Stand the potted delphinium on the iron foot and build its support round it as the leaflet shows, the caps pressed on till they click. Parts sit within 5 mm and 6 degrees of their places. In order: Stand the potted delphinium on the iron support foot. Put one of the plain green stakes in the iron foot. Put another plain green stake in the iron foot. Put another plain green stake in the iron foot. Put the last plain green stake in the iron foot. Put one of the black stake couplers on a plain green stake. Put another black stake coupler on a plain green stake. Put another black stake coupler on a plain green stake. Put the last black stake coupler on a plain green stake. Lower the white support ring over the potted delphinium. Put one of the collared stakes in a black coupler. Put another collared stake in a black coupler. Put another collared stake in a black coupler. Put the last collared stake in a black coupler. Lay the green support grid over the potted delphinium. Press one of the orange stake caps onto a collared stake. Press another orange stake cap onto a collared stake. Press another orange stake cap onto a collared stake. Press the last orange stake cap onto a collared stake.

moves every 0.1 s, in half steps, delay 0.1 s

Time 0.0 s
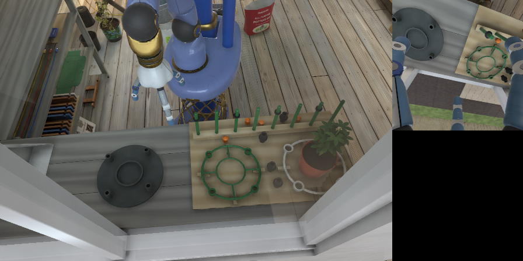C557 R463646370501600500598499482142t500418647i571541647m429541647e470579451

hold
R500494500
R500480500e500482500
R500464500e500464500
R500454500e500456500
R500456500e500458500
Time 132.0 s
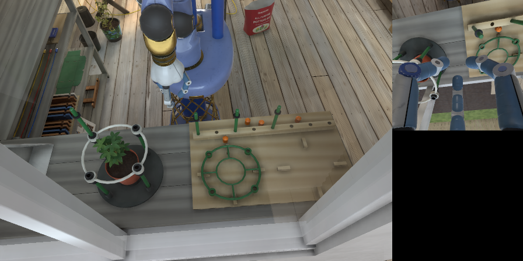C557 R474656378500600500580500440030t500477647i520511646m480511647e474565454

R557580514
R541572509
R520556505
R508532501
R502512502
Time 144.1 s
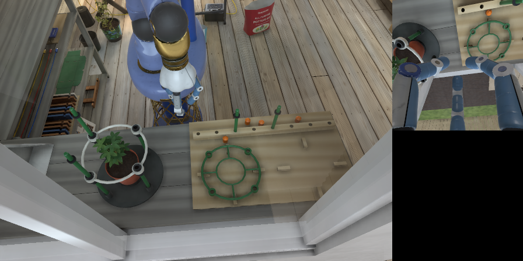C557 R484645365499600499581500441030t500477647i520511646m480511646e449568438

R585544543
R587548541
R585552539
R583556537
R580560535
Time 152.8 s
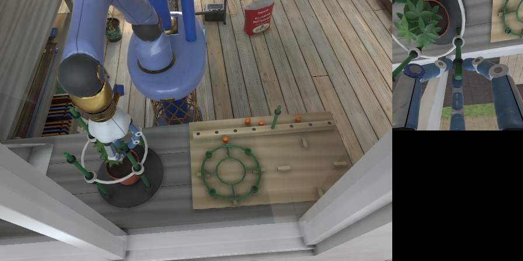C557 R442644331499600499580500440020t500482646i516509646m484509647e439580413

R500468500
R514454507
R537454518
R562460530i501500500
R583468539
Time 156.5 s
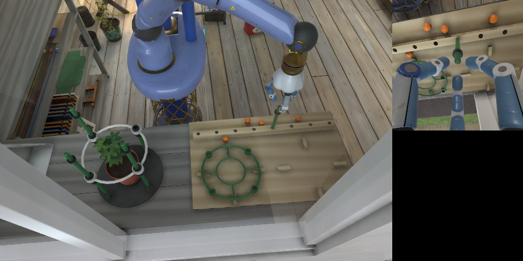C557 R555674384500600500580500440030t500477647i520511646m480511647e485589419

R498500500
hold
R500502500t500503500i498499500m502499500
R500512500t500502499i498499499m503498499
R500524500t500506498i493496497m508496497
R500530500t500499500i501500500m501500500
R500530500t500502499i497498499m503498499
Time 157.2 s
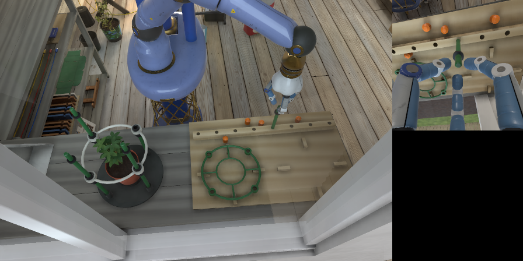C557 R555678383500600500580500440020t500481645i516509645m485509645e486590418

R500526502t500499501i502501502m499501502
R500520502t500503501i498499501m502499501
R500510500m502499501
Rt500504500i497498500m504498500
Rt500505500i496498500m504497500
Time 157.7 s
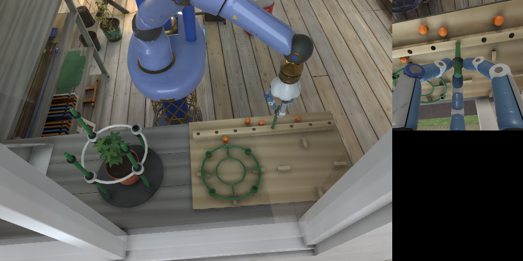C557 R555683384500600500580500440017t500483646i515508646m486508647e487591417

R500500500m504497500
Rt500504500i496498500m504497500
Rt500505500i496498500m505498500
R500498500t500501500i499500500m501500500
R500484500t500504498i495497497m506497496
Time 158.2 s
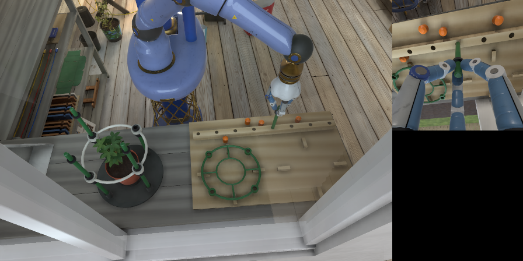C557 R555683384500600500580500440009t500488647i512507647m490506648e487591417

R498464500t500507495i490494493m511493492
R492450501t500510494i486492491m514491490
R484444499m513492492
R464438498i488494493m512493493
R440430496
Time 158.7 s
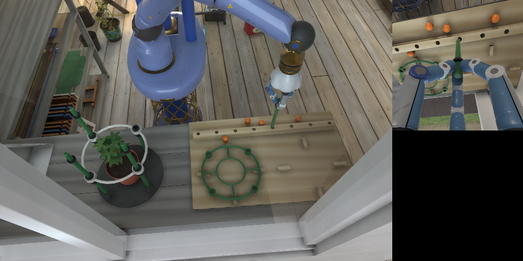C557 R551670383500600500580500440007t500489646i511506646m491505646e481586420

R422428495
R415432493
R411438490
R407442490
R403448488
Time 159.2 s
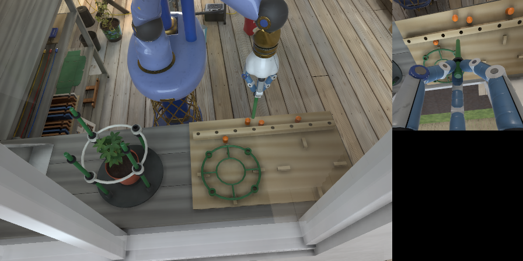C557 R529652381501600500580499440007t500489646i511506646m491505646e464574430

R403456486
R399462482
R397466483
R397466483
R397468483
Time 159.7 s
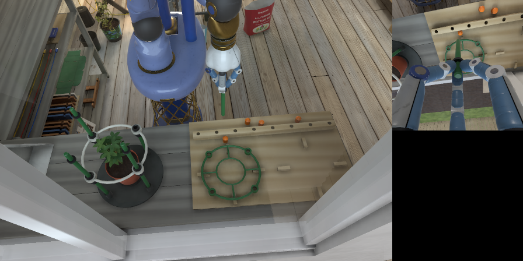C557 R502642377501600500580499440007t500489646i511506646m491505646e453568442

R397468483
R397468483
R399468482
R399468482
R397468483
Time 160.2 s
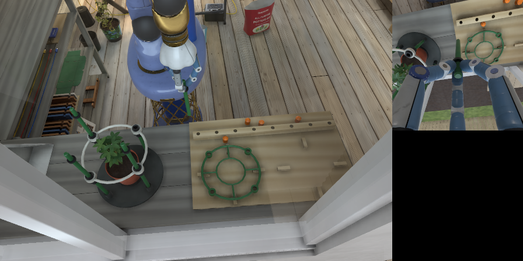C557 R474633372501600500580499440007t500489646i511506646m491505646e447566449

R397468483
R397466481
R399468482
R401486484
R403508484
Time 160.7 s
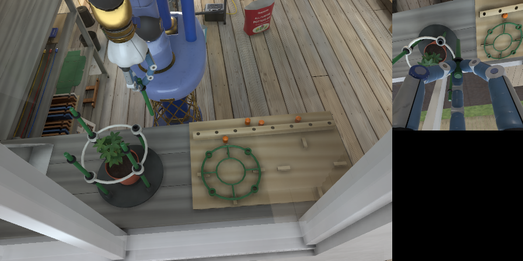C557 R447626367501600500580499440007t500489646i511506646m491505646e444566449

R431530488
R463544492
R488532499
R498512500
hold
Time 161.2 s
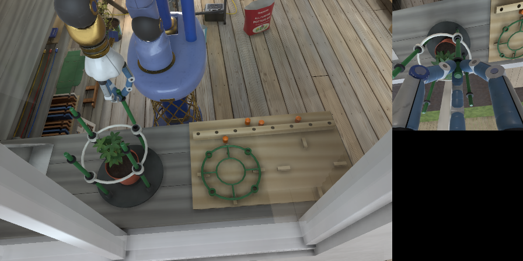C557 R437633366500600500580500440007t500489646i511506646m491505646e442566447

R500500500
hold
R498508500
R498520498
R498524498
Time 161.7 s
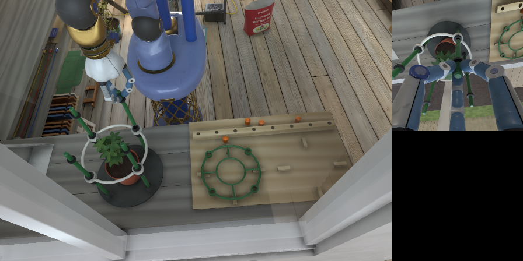C557 R436635365500600500580500440007t500489646i511506646m491505646e442566447

R498520498
R500522500
R500528500
R500526500
R500520500
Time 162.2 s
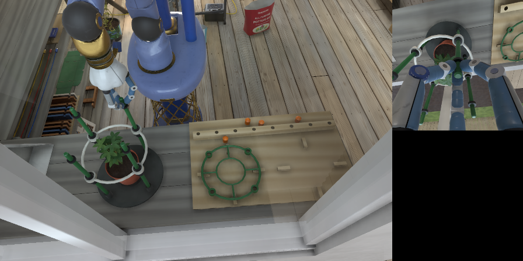C557 R436642365500600500580500440007t500489646i511506646m491505646e442566446

R500510500
hold
R500502500
hold
Rt500508496i490493494m511493494
Rt500504498i495497497m505497497
Rt500499500i500501500m499500500
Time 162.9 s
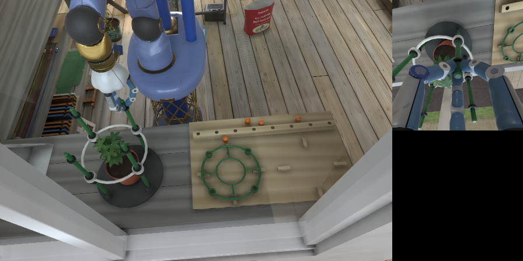C557 R436643365500600500580500440007t500488646i511506645m491505646e442566446

Ri501501500m499501500
Rt500498500i501501500m499501500
Rt500498500i502501500m498501500
Rt500496500i503501500m497502500
Rt500497500
Rt500497500m496502500
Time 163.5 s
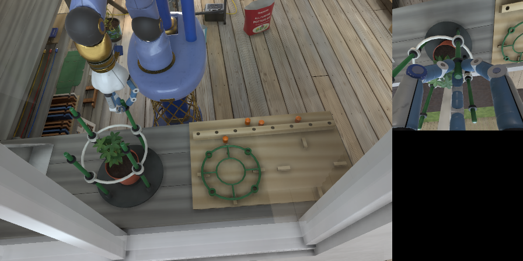C557 R436643365500600500580500440015t500485646i514508646m488507646e442566446

Rm497502500
Rt500498501i501501501
R500484500t500494501i505503501m495503501
R500464500t500498501i502502501m498501501
R516450499t500494500i506504500m494504500
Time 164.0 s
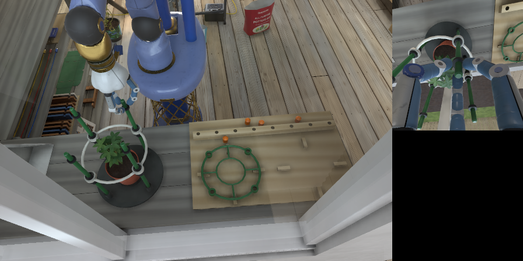C557 R436641365500600500580500440024t500479647i517510647m483510647e442566446

R540446497t500492500i507504500m493504500
R566468494500502500500m493504500
R584498491
R584536491500504500500i502501500
R574566491
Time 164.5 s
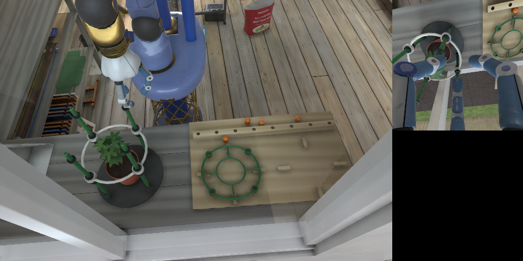C557 R451634364500600500579500439041t500471647i524514647m475514647e445567445

R566580492500504500500
R562584492
R562586492500502498500
R560584494500502498500
R560586494498502498500
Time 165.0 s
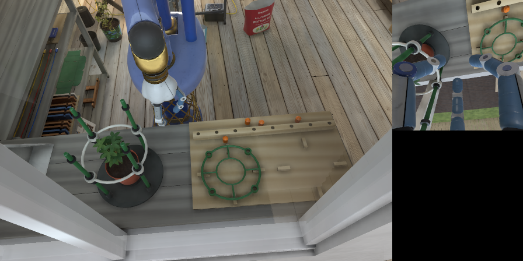C557 R469656362499600501577501437042t500471647i525514647m475515647e448569435

R562584492498504498500
R562586492
R560586492498502500500
R556590494498504500500
R550592495
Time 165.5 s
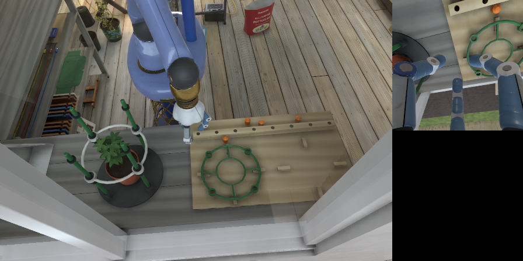C557 R485679360499600500576501435042t500471647i525514647m475515647e455576421

R542594493500502498500
R536594494500502498500
R524582496
R512564499
R502536500
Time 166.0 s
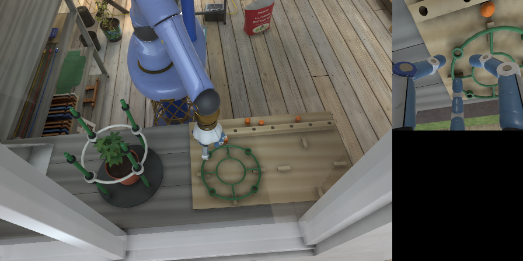C557 R495703359499600501574501433042t500471647i525514647m475515647e463586409

R500514500
hold
hold
R498512500
R496526500498502498500
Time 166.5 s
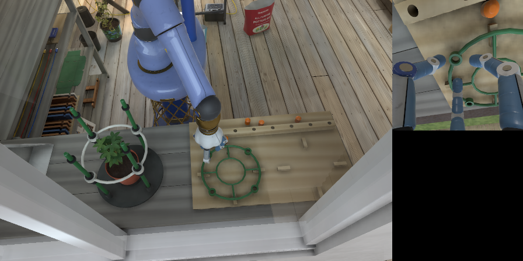C557 R495707359500600500574501433042t500471647i525514647m475515647e464587408

R498528500
R498524502
R500520500
R500518500
hold
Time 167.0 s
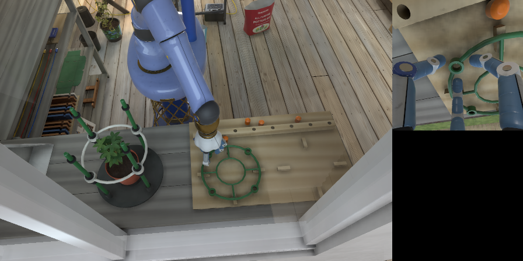C557 R495714359500600500574500433042t500471647i525514647m475515647e465590405

R498502500
hold
R500500500t500506500i495497500m505497500
Rt500512500i490494500m510494500
Rt500513500i489494500m511494500
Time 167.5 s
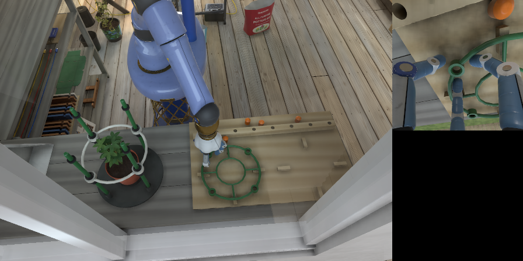C557 R495714359500600499574499433037t500474647i523513647m477513647e465590405

hold
Rt500504497i495497496m505496496
Rt500509494i490493492m510492492
Rt500513492i486490490m514490490
Ri488491493m511492493
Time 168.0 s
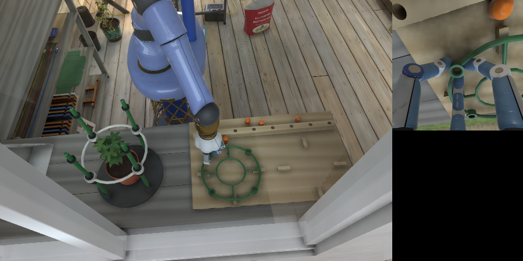C557 R495714359500600500574500433020t500481646i514510645m486510645e465590405

Rt500514494i487490493m512491493
hold
hold
R500480500
R496458500
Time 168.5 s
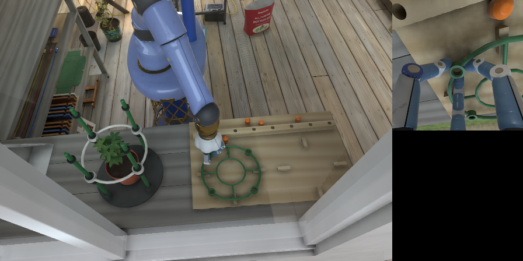C557 R495714359500600500574500433019t500481646i514510645m486510645e465590405

R482440501
R468428502500498500500
R458416503
R452410503502498500500i488489492m512490493
R448408503502498500500
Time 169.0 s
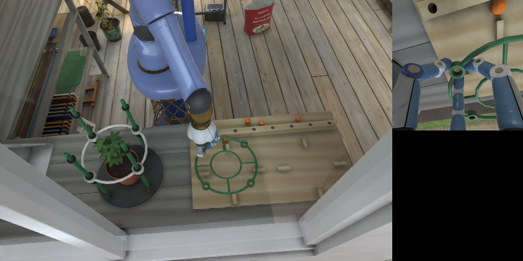C557 R488695359500600499574499433019t500481646i514510645m486510645e456579416

R448406505500496500500
R450406505
R448406503
R448406503502498502500
R448406503502496500500
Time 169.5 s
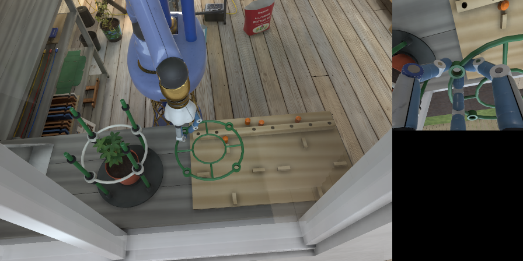C557 R474670360501600499576499435019t500481646i514510645m487510645e448570431

R446406503i488489493m511490494
R442410502502498500500
R438412502
R432416502500496500500
R426422503
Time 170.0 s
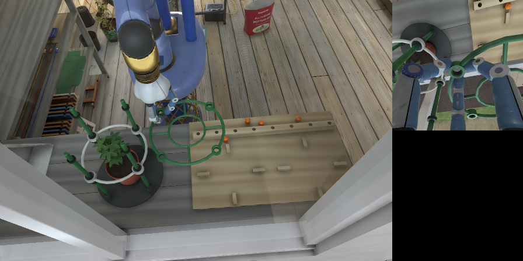C557 R458645361502600499578498437019t500481646i514510645m487510645e444567442

R422428505i488488492
R418434503502498502500
R414440504
R406450502500498500500
R400464500500496500500
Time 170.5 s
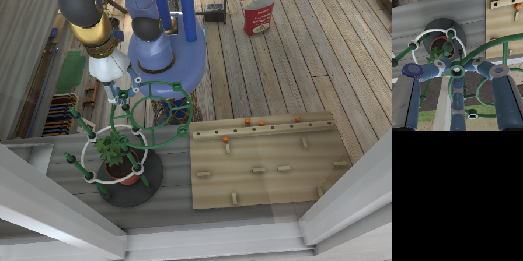C557 R436627362501600499579499439019t500481646i514509645m487510645e441567444

R398482497
R397502495500498500500m510489493
R399524492500498500500
R409540492500498500500
R435546492
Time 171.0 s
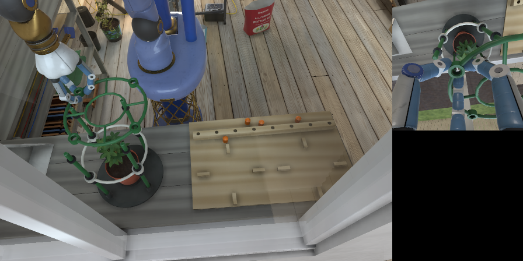C557 R409627361502600500581498441019t500481646i514509645m487509645e435569437

R464542494
R486524497
R496508500
hold
hold
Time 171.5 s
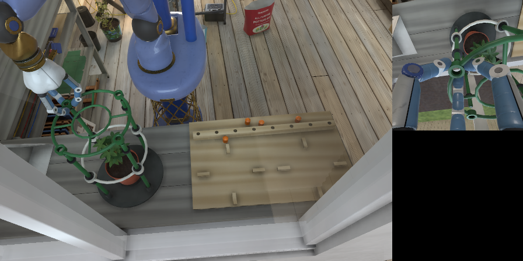C557 R401635360502600500581498441019t500481646i514509645m486509645e433570435

R504506500498500502500
R504514502496500504500
R504516502t500515493i489488492m510490493
R502512500
R500512498
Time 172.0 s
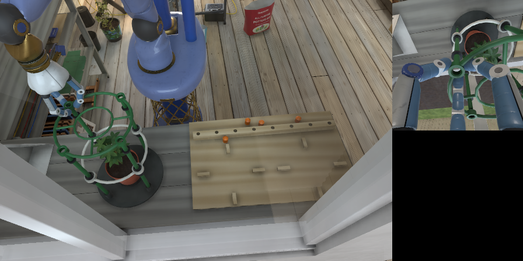C557 R402637360500600498581499441019t500481646i514509645m487509645e434569436

R500512500
R500514502
R500520500m509489494
R500522500
R500522500
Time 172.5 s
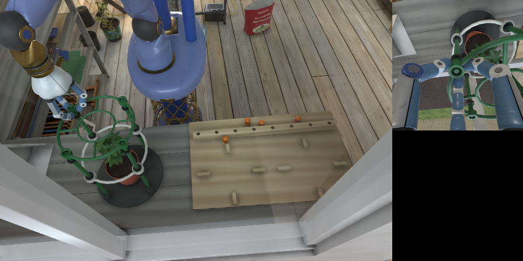C557 R402642360500600498581499441019t500481646i514509645m486509645e434569436

R500518500
R500514500
R500508500
hold
hold
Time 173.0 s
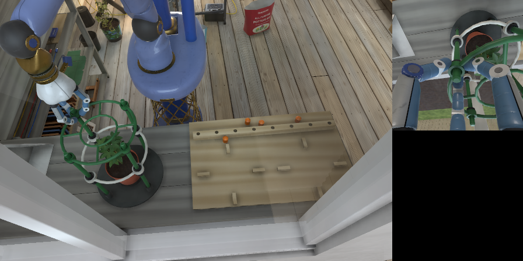C557 R402645360500600498581499441019t500481646i514509645m486509645e434569436

hold
Rt500512495i492492495m507492496
Rt500504499i497497499m502497499
Rt500499500i501500500m499500500
Rt500499500i501500500m499501500
Rt500498500i502501500m498501500
Ri502501500m498501500
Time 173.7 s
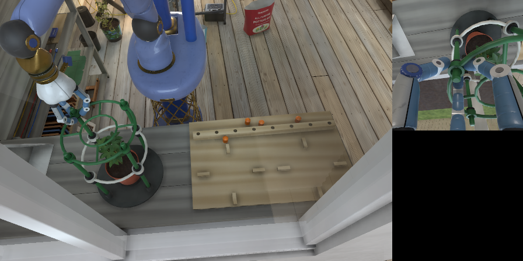C557 R402646360500600498581499441023t500478647i515510645m485510646e434570436

Rt500495499i506503500m493503500
Rt500494499i507503500m493503500
Ri506503501m493503501
Rt500498500i504502501
R500496500t500499501i503501501m497502501
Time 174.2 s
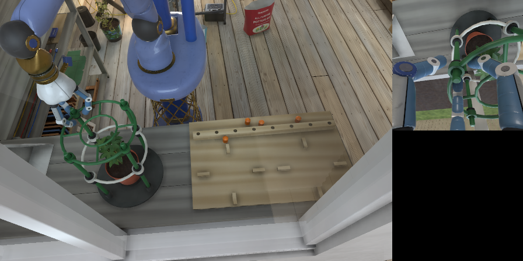C557 R402646360500600498581499441038t500472646i523514646m477514646e434570436

R500478500m498501500
R502458500i501500500m500499500
R510448501t500501500m500499500
R526446500500498500500
R558452502
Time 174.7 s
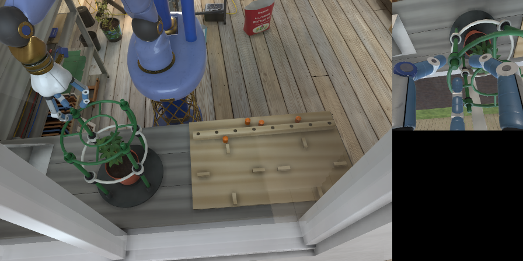C557 R405635360500600498581499442040t500472647i524514646m476513647e435569438

R586460502502498500500
R600472504502496500500
R602484501
R602498501500498498500
R604510501500496498500
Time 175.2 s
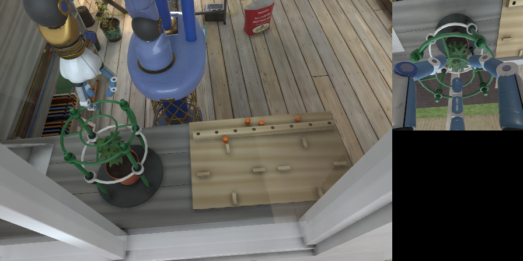C557 R431629361500600498583499444040t500472647i524514646m476513647e441567443

R602526501
R598538502502496500500
R594548502
R590556502500496498500
R584562503500496498500
